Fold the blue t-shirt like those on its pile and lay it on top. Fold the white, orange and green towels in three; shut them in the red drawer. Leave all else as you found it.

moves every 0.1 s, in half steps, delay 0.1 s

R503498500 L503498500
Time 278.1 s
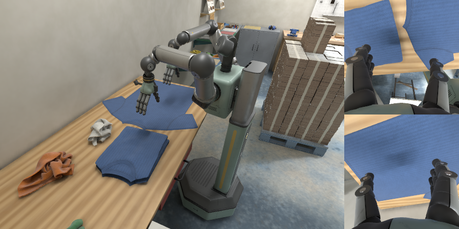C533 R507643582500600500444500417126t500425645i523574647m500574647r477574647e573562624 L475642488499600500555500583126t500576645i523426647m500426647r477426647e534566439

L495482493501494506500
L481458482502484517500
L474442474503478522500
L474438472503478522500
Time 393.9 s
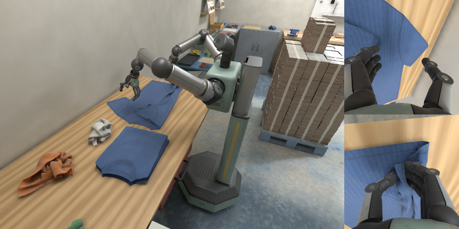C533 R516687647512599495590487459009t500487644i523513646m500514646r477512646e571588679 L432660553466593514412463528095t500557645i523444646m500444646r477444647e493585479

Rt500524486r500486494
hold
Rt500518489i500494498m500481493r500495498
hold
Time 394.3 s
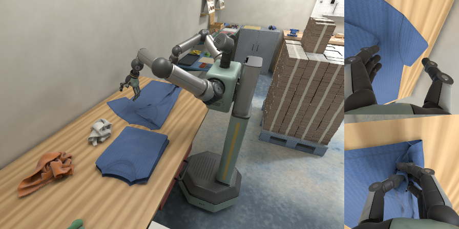C533 R516687646512599495590487459000t500499639i523500641m500516647r477498640e572588679 L432660553466593514412463528095t500557645i523444646m500444646r477444647e493585479

Rt500516490i500497499m500479492
Rt500516490r500497499
Rm500477491
Ri500498500
Rr500497500
Rt500514491
R503498500m500475491
R506490502t500515491i500498500r500497499
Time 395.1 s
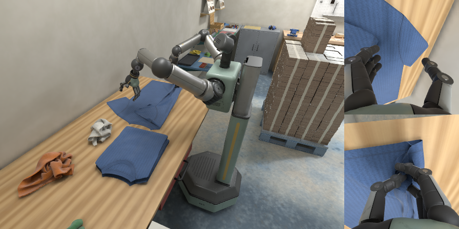C533 R516687646512599495590487459000t500502638i523495640m500517648r477495641e572588679 L432660553466593514412463528095t500557645i523444646m500444646r477444647e493585479

R509482502
R510476503t500515490m500474489r500497498
R510474503i500498499m500473489
R509474502t500516489r500497498
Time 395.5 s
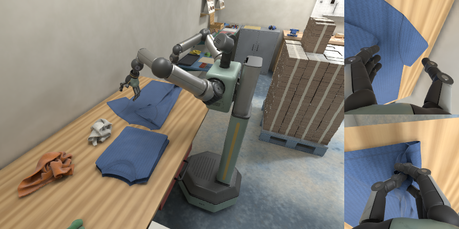C533 R518684647512599495590487459000t500503638i523494640m500518649r477494641e574586679 L432660553466593514412463528095t500557645i523444646m500444646r477444647e493585479

R509478502r500497499
R506484502
hold
Rm500472489
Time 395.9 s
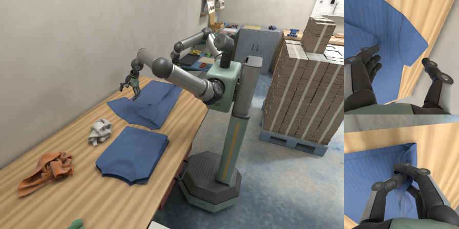C533 R519679647512599495590487459000t500503638i523493640m500518649r477493640e576585679 L432660553466593514412463528095t500557645i523444646m500444646r477444647e493585479

Ri500499500
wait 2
R513484503
R522468505
R526464506
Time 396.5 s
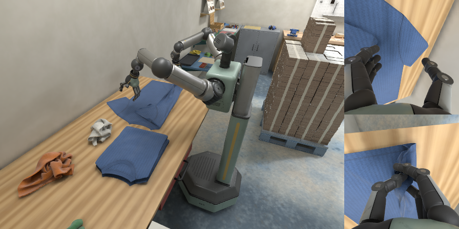C533 R520678648512599495590487459000t500504638i523492640m500518649r477493640e578584680 L432660553466593514412463528095t500557645i523444646m500444646r477444647e493585479

R527466504
R533470501
R535476497500500497500e527486501
R536482493498500493500e519480492
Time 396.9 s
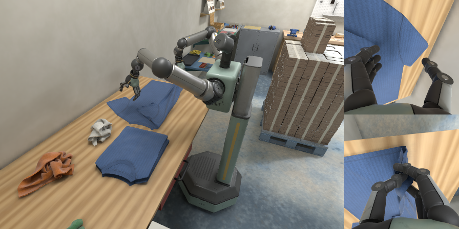C533 R526671649512599495590487459000t500504638i523492640m500518649r477493640e585582681 L432660553466593514412463528095t500557645i523444646m500444646r477444647e493585479

R537488489496500492500e516478487
R540492486496500489500e512484492
R539494483496500489500e507494498
R539496483496500489500
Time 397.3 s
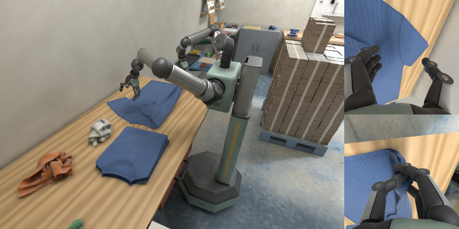C533 R534668646518598493590481460000t500504638i523492640m500518649r477493640e589578679 L432660553466593514412463528095t500557645i523444646m500444646r477444647e493585479

R538496482495500491500
R536498480495500491500
R536502480496500489500
R535508479496500486500r500498499
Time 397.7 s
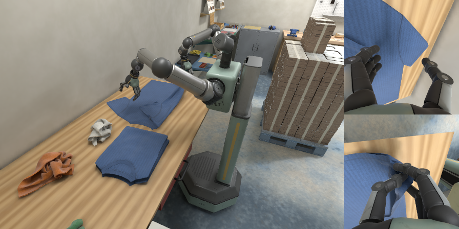C533 R542667642525596490588473460000t500504638i523492640m500518649r477492640e591578680 L432660554466593514412463528095t500557645i523444646m500444646r477444647e493585479

R532514477494500488500
R530520478494500488500
R529522480494500488500
R527524478496500489500e483510502
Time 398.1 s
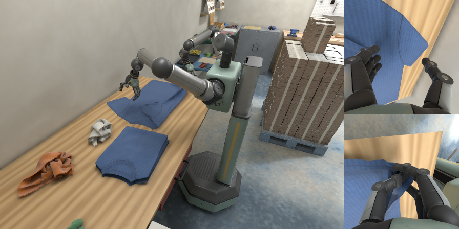C533 R549671638534593486585463462000t500504638i523492640m500518649r477492640e589580681 L432660553466593514412463528095t500557645i523444646m500444646r477444647e493585479

R525524479496500492500e482510501
R514514486497500495500m500471488e486506502
hold
hold
